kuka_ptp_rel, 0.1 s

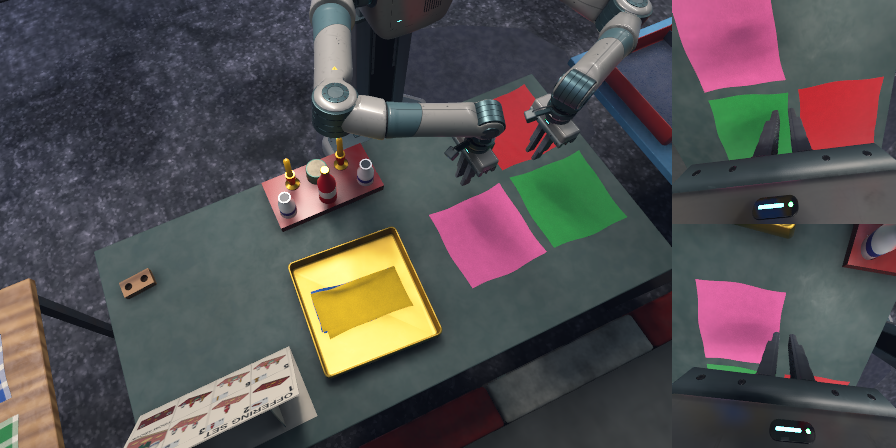R joints 98 29 -98 97 -83 85 -22, 623 -118 162, 0 0 -100, -100 1 0, 17. L joints 86 25 -80 92 87 -99 -24, 639 99 163, 0 0 -100, -100 0 0, 17. Torso joints 680. Base. Camera 1062 -645 1274, -38 13 -92, 41 91 -4

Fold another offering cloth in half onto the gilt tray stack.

R: PTP_REL {A1 -0.04, A2 0.01, A3 -0.01, A4 -0.09, A5 0.00, A6 -0.01, A7 -0.10}
L: PTP_REL {A1 -0.01, A2 -0.07, A3 -0.02, A4 -0.12, A5 -0.01, A6 0.00, A7 -0.06}
SET_base({forward -0.1, left 27.1, turn_left 0.01})
